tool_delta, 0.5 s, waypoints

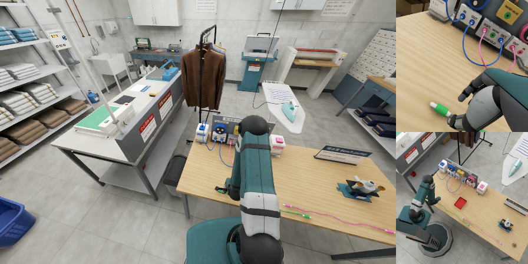R 173 874 372, -22 98 -2, 38 11 92, 17, tips 15 24 124, 16 70 125, 7 43 74. Base. Camera 1726, 0 69 72, 100 0 0

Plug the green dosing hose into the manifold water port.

R509501536501500495499t500500500i500500500m500500500 B500500500
